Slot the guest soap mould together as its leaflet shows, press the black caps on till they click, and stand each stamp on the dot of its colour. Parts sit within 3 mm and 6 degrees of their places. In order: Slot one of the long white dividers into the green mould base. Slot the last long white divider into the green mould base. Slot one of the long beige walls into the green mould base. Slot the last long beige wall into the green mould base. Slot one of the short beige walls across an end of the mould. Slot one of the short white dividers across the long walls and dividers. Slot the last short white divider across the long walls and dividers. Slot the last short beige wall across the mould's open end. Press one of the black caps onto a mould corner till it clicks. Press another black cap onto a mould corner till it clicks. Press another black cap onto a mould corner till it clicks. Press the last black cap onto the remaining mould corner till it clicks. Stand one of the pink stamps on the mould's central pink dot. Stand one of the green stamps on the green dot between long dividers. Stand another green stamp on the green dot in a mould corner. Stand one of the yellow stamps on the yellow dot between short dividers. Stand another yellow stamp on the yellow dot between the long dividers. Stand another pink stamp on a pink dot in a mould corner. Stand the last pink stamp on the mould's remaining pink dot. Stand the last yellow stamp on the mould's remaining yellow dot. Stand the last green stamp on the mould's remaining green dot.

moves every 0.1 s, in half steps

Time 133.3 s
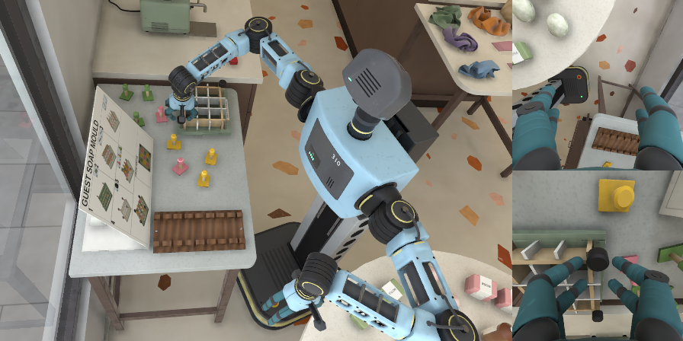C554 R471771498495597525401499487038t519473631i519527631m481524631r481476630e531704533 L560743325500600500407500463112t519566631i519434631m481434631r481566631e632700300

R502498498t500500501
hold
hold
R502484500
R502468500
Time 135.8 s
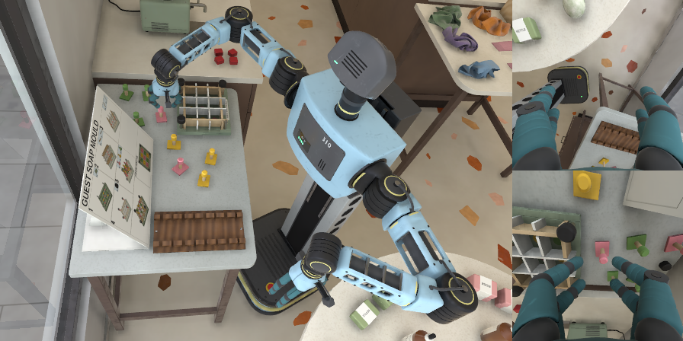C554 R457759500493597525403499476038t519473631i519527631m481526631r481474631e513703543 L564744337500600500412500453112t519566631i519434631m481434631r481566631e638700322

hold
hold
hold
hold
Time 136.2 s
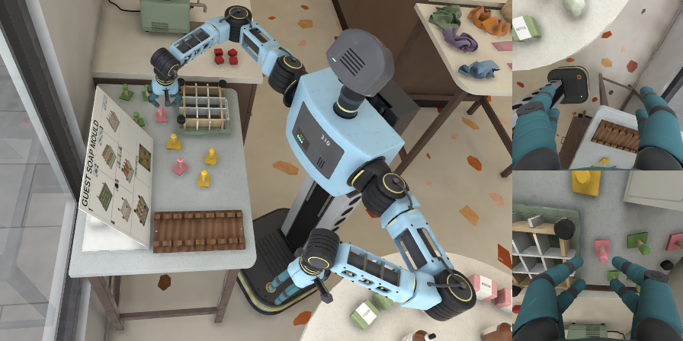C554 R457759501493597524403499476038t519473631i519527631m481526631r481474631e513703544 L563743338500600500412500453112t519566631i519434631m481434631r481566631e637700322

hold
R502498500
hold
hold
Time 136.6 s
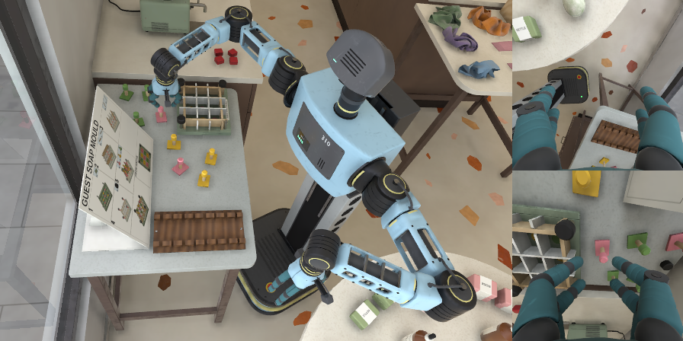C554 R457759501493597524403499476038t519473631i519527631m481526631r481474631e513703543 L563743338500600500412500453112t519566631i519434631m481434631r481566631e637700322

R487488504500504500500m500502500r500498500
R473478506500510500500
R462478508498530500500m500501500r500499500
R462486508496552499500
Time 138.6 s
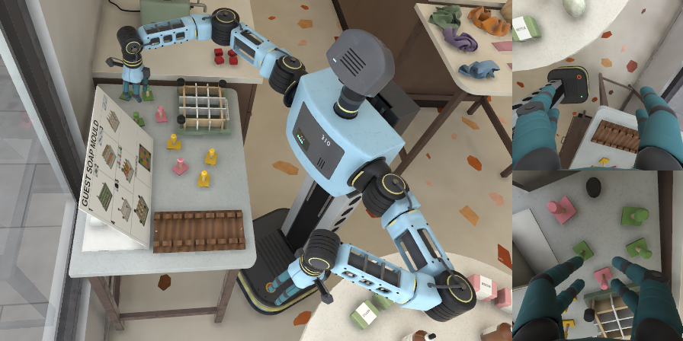C554 R431760506501600500523500597038t519473631i519527631m481527631r481473631e503701534 L563743338500600500412500453112t519566631i519434631m481434631r481566631e637700322

R473504506502588502500
R473504506502588502500
R475504506502588502500
R475504506500586500500
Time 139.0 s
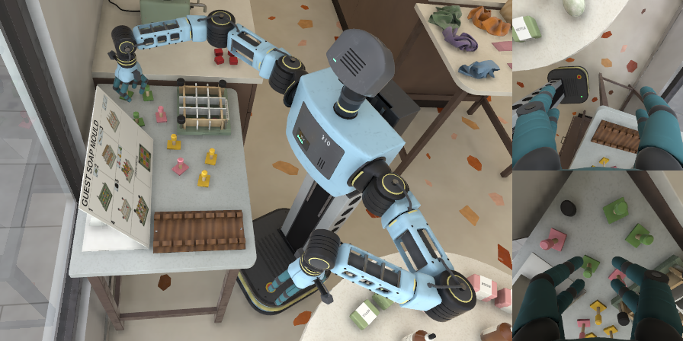C554 R426761507501600500567499574038t519473631i519527631m481527631r481473631e500701531 L563743338500600500412500453112t519566631i519434631m481434631r481566631e637700322

R475504506498586500500
R473504506496588499500
R472506508490588496500
R472506509485588495500
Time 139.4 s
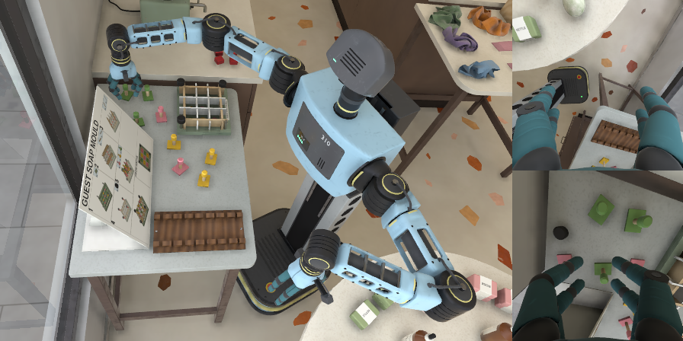C554 R422762508502600496594500533038t519473631i519527631m481527631r481473631e496701526 L563743338500600500412500453112t519566631i519434631m481434631r481566631e638700322

R474506508476586496500
R474506510472586499500
R474506510465588502500
R474506510463588506500
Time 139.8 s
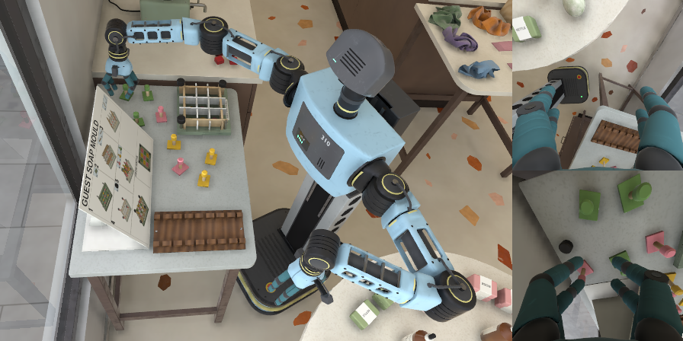C554 R417764509497598480599500484038t519473631i519527631m481527631r481473631e495703524 L563743338500600500412500453112t519566631i519434631m481434631r481566631e638700322

R474508510463588512500
R474508510465586516500
R474508510468586519500
R476510508474586520500
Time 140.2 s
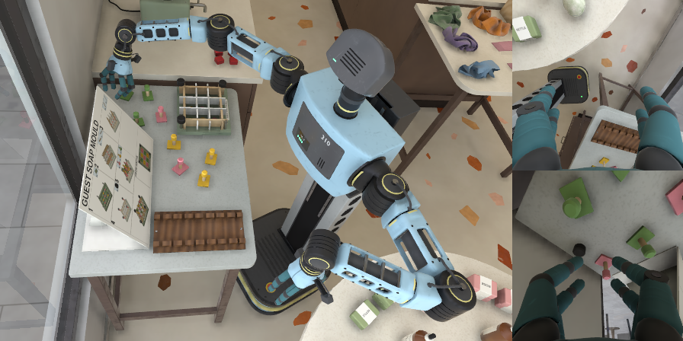C554 R411765511476592469579500439038t519473631i519527631m481527631r481473631e500704531 L563743338500600500412500453112t519566631i519434631m481434631r481566631e638700322

R475512506481586519500
R475514504487584516500
R478516500492578511500
R480518501497566508500
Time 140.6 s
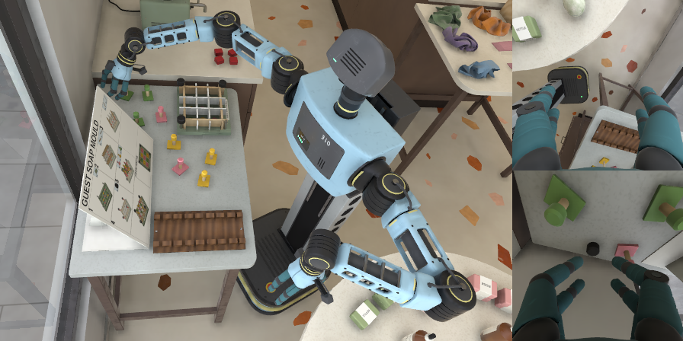C554 R407768512456587479543500410038t519473631i519527631m481527631r481473631e505705536 L563743338500600500412500453112t519566631i519434631m481434631r481566631e637700322

R484524499497544504500
R488530500e486500487
R494524501500508502500
hold
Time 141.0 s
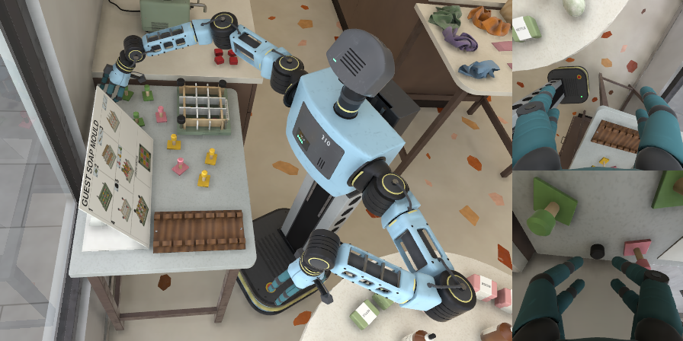C554 R404772512452587485530500404038t519473631i519527631m481527631r481473631e503705535 L563743338500600500412500453112t519566631i519434631m481434631r481566631e637700322

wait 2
R504498501
hold
R498504498
R489514494
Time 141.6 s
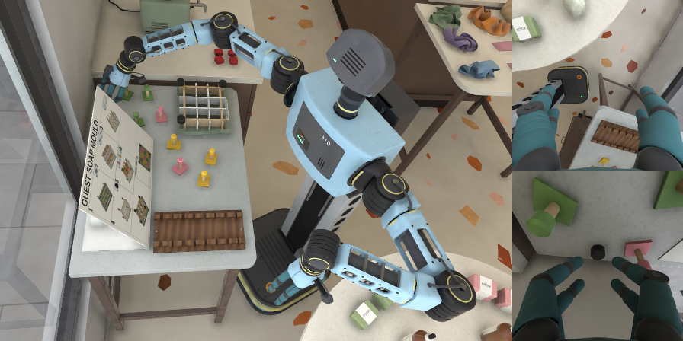C554 R404773512452587485530500404038t519473631i519527631m481527631r481473631e503705535 L563743338500600500412500453112t519566631i519434631m481434631r481566631e637700322

R479526490
R471536489
R469540489
R471538489
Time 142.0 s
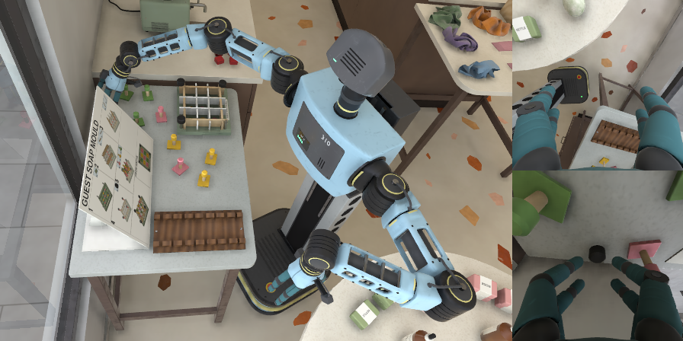C554 R400778511452587485530500405038t519473631i519527631m481527631r481473631e499707529 L563743338500600500412500453112t519566631i519434631m481434631r481566631e637700322

R477532492
R483526495
R488518496t500513499i500489500m500488500r500511500
R492510497r500512500
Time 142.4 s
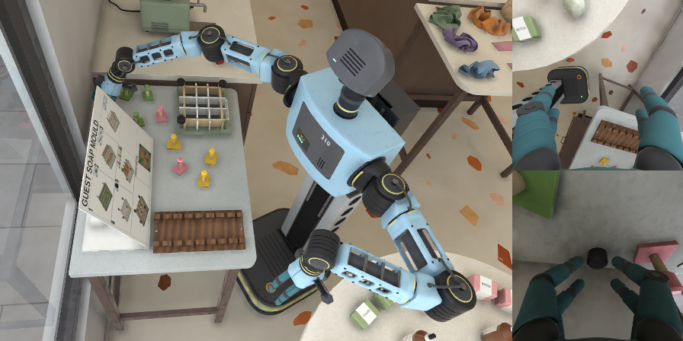C554 R396783510452587485530500405034t519475631i519526631m481526631r481474631e495710523 L563743338500600500412500453112t519566631i519434631m481434631r481566631e638700322

R496506499t500512499i500489500m500488500r500512500
R500502500t500502499i500496499m500498499r500502499
Rt500506497i500487495m500493496r500507496
Rt500511495i500479491m500487493r500513493
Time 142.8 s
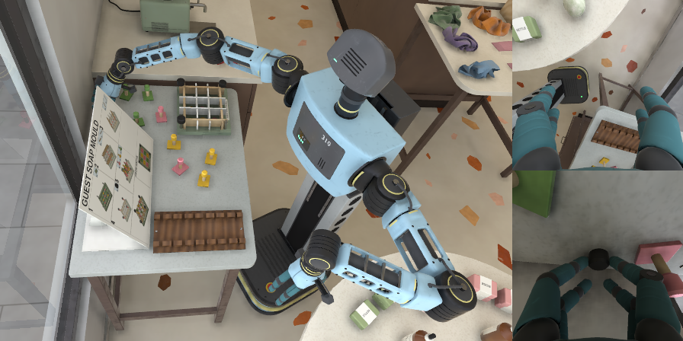C554 R396784509452587485530500404025t519481631i519522631m481516630r481484630e494711522 L564743338500600500412500453112t519566631i519434631m481434631r481566631e638700322

Rt500513495i500478491m500485493r500515493
Rt500515495i500478492m500487495r500512495
R502496500m500493498r500506498
R502480500i500478492
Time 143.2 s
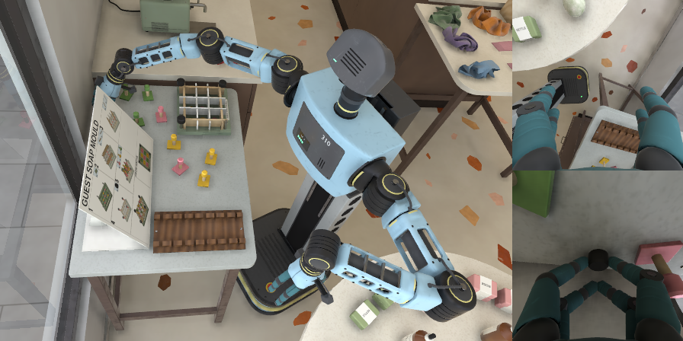C554 R395784509452587485530500404023t519482631i519521631m481506626r481493626e494711522 L564743338500600500412500453112t519566631i519434631m481434631r481566631e637700322

R506458499500498500500
R521430497500488500500
R545414497500474500500
R580416495500454500500
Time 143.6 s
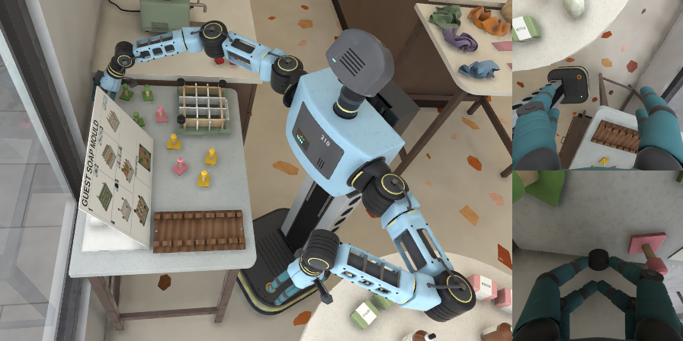C554 R398775509453587483535500406023t519482630i519522631m481505627r481493626e497707527 L563743338500600500412500453112t519566631i519434631m481434631r481566631e638700322

R611430492500440500500
R634450490500428500500
R646468488498422498500
R648478486498416498500e587496561
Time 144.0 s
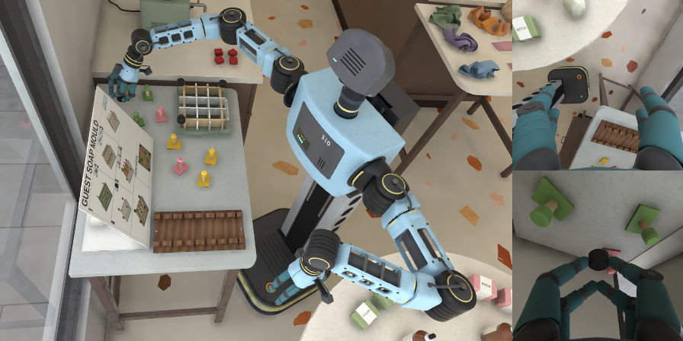C554 R417766507461587468565501424023t519482630i519522631m481505627r481493626e511703542 L564743338500600500412500453112t519566631i519434631m481434631r481566631e637700322

R651484485498414498500e581500550
R649486484498412498500e574504541
R648486486498412498500e570506532
R646486486498412498500e558508526
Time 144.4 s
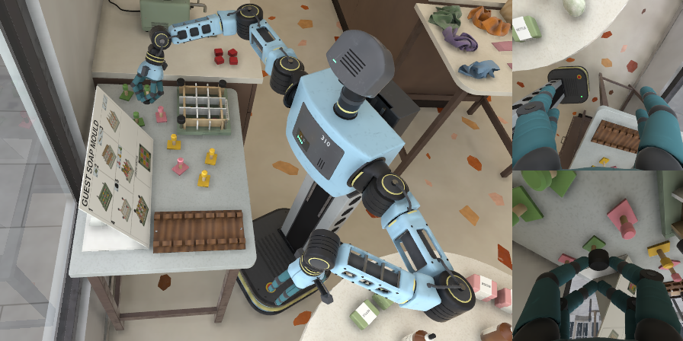C554 R441764505480587455593501462023t519482630i519522631m481505627r481493626e525704550 L563743338500600500412500453112t519566631i519434631m481434631r481566631e637701322

R644486486498412498500
R645488484498412498500
R645488484499412496500t500513496i500476491r500506497
R647486484499412496500
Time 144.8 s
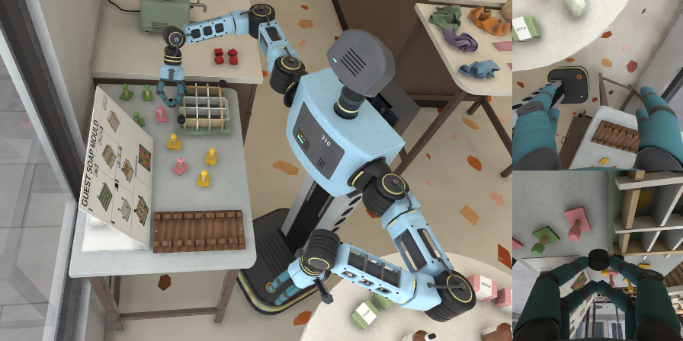C554 R465762502504587451600501510023t519482631i519522631m481505627r481493626e534704554 L563743338500600500412500453112t519566631i519434631m481434631r481566631e637701322

R649486484499412496500e547500512
R651486485498414498500e545502508
R651486485498416498500e549504508
R651488485500420498500
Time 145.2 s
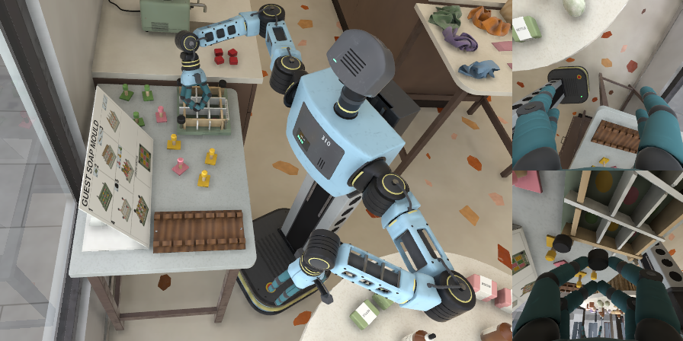C554 R489760499526587458584501554023t519481631i519521631m481505627r481493626e543704555 L563743338500600500412500453112t519566631i519434631m481434631r481566631e637701322

R645494484501426496500
R628506485501440496500
R605520489499454496500
R570530494498472498500e524496502
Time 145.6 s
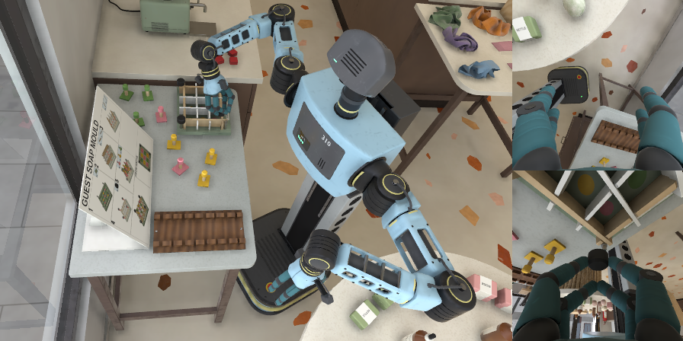C554 R510760497539587471560500580023t519481631i519521631m481505627r481493626e551703556 L564743338500600500412500453112t519566631i519434631m481434631r481566631e637701322

R537534498e508500501
R516526499e498502500
Re500502498
R502504500
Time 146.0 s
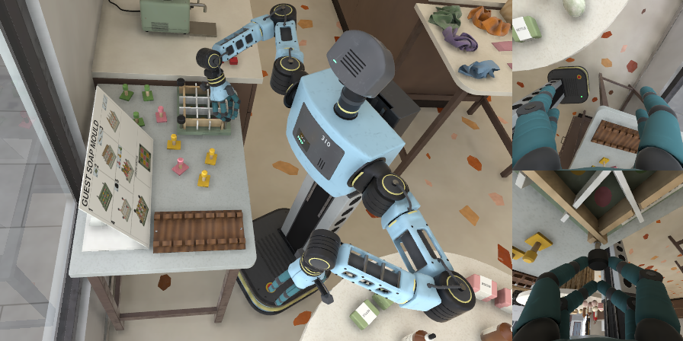C554 R515765497542587473555500584023t519481631i519521631m481505627r481493626e552703556 L563743338500600500412500453112t519566631i519434631m481434631r481566631e637701322

hold
hold
Rt499517493i500474488m500491495r500510495
R498502502t499524489i500464480m500481488r500519488
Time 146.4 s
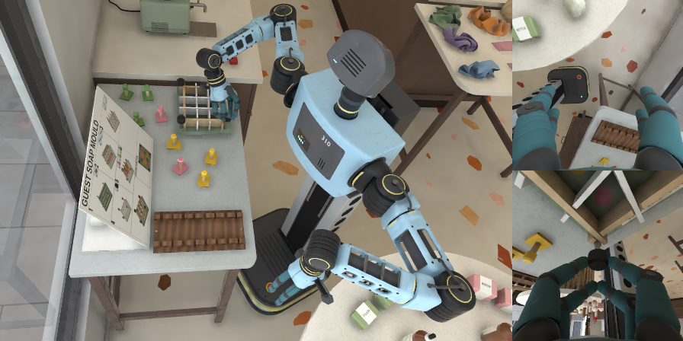C554 R515765497542587473555500584023t519482631i519521631m481505626r481494626e552703556 L564743338500600500412500453112t519566631i519434631m481434631r481566631e637701322

R496504501t500525488i500463479m500480487r500520487
R496506501t500526488i500461478m500479486r500521487
R498506502
R500510500
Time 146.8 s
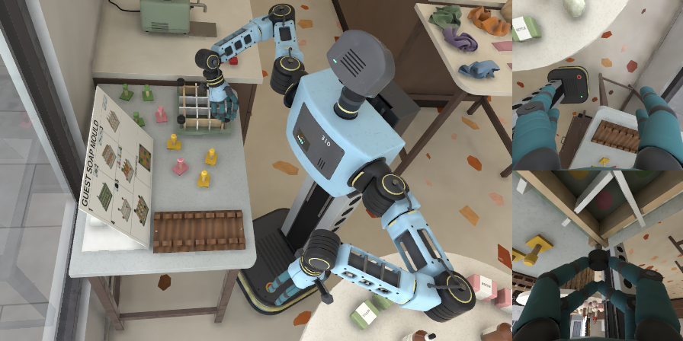C554 R514766497542587473555500584022t519482630i519521631m481505626r481495626e551703556 L563743338500600500412500453112t519566631i519434631m481434631r481566631e637701322

R502512500
R502514500
R502514500500500500500
R502512500
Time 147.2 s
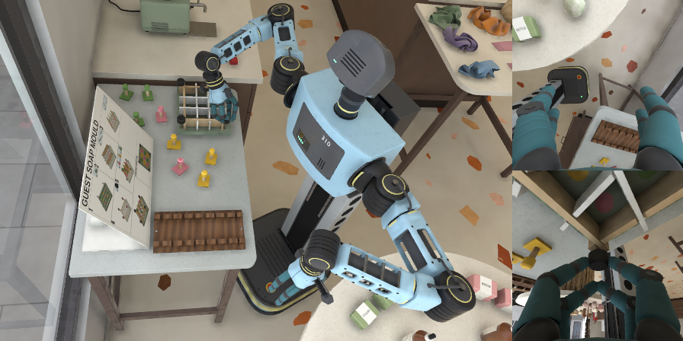C554 R514768497542587473555500584022t518482630i519521631m481505626r481495626e551703556 L563743338500600500412500453112t519566631i519434631m481434631r481566631e637701322

R502512500
R502512500
R502514500
R502514500
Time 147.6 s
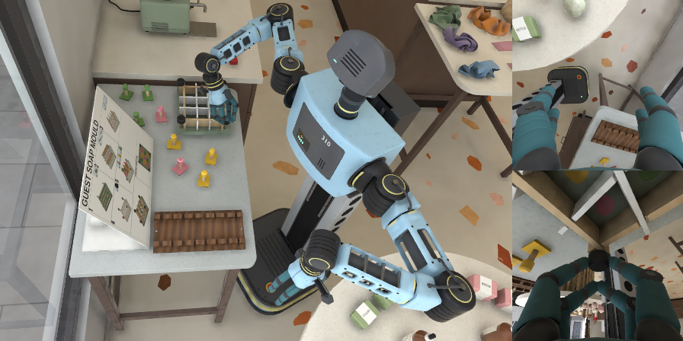C554 R514770497542587473555500584022t518482630i519521631m481505626r481495626e550703556 L564743338500600500412500453112t519566631i519434631m481434631r481566631e637701322

R502516500
hold
R504514501
R504508499
R504502499
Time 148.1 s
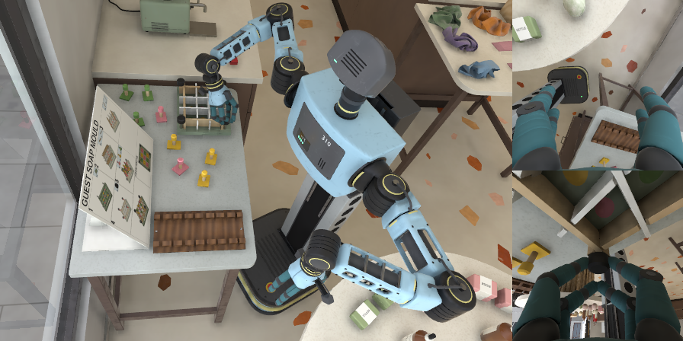C554 R514771497542587473555500584021t518483630i519520630m481505626r481495626e549703556 L564743338500600500412500453112t519566631i519434631m481434631r481566631e637701322

R504496499
R504496499
hold
hold
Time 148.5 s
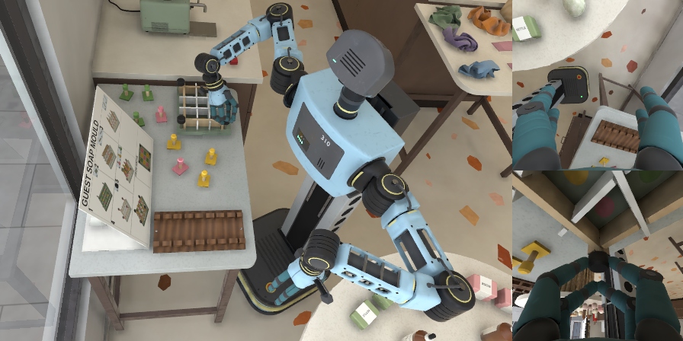C554 R514770497542587473554500584021t518483630i519520631m481505626r481495626e550702556 L563743338500600500412500453112t519566631i519434631m481434631r481566631e637701322

Rt500523490i499463480m500480488r500520488
R504496499t500512496i500481493m500490495r500510495
Rt500499500i500501500m500501500r500499500
Rt500498500i500502500m500502500r500498500
Rt500496500i500504500m500504500r500496500
Rt500493500i500507500m500513502r500488502
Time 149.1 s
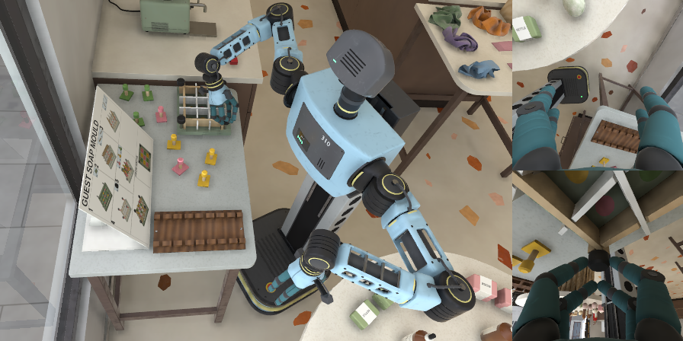C554 R514770497542587473554500584028t518480631i519524631m481507627r481492626e550702556 L563743338500600500412500453112t519566631i519434631m481434631r481566631e637701322

Rt500491500i500508500m500515503r500486503
Rt500495500i500504500m500515503r500486504
Rt500499500i500499500m500510502r500490503
R498486502t500504500i500495500m500503502r500497502
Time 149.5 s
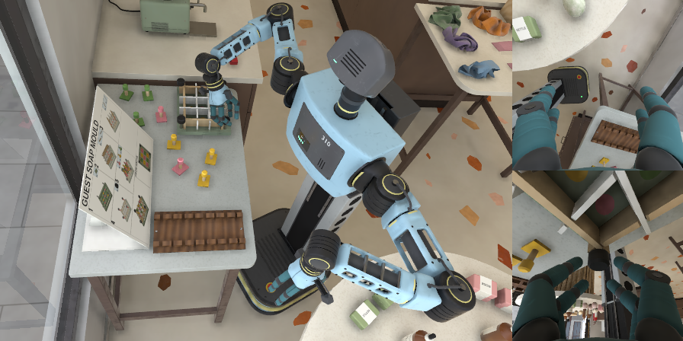C554 R514770497542587473555500584040t518473631i519529631m481523630r481478630e550702556 L564743338500600500412500453112t519566631i519434631m481434631r481566631e637701322

R495464503e506508499
R471450505502496502500t500504500i500495500
R431452511505492507500t500503500i500494499m500495499r500506499
R390464516508486513500t500510497i500484495m500484495r500517495
